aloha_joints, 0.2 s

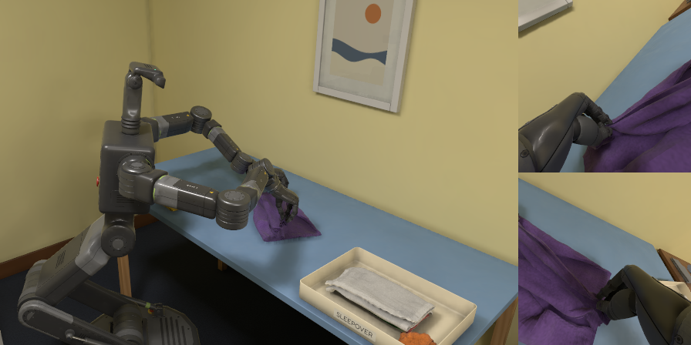R joints 91 38 -86 102 51 -77 71, 571 -135 857, -1 1 -100, 100 -5 -1, 0, tips 14 37 125, 21 51 126, 2 49 126, -12 47 122, -28 49 109. L joints 97 35 -112 100 17 -57 98, 636 125 826, 41 -2 -91, -91 4 -41, 0, tips 15 -39 125, 22 -53 127, 5 -52 126, -12 -47 122, -28 -49 109. Torso joints 209. Base. Camera 61 -1656 1721, 24 89 -40, 97 -24 3
[1.696, 0.611, -1.950, 1.739, 0.302, -0.989, 1.706, 0.00, 0.015, -0.039, 0.125, 0.022, -0.053, 0.127, 0.005, -0.052, 0.126, -0.012, -0.047, 0.122, -0.028, -0.049, 0.109, 1.581, 0.664, -1.506, 1.781, 0.889, -1.337, 1.231, 0.00, 0.014, 0.037, 0.125, 0.021, 0.051, 0.126, 0.002, 0.049, 0.126, -0.012, 0.047, 0.122, -0.028, 0.049, 0.109, 0.209, 0.000, 0.000, 0.000]

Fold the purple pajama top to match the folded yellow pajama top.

[1.696, 0.611, -1.950, 1.739, 0.302, -0.989, 1.705, 0.00, 0.019, -0.073, 0.108, 0.019, -0.032, 0.117, 0.005, -0.043, 0.120, -0.012, -0.047, 0.122, -0.028, -0.049, 0.109, 1.554, 0.635, -1.516, 1.704, 0.856, -1.288, 1.206, 0.00, 0.019, 0.070, 0.109, 0.019, 0.031, 0.117, 0.005, 0.040, 0.120, -0.012, 0.048, 0.122, -0.028, 0.050, 0.109, 0.209, 0.000, 0.000, 0.000]
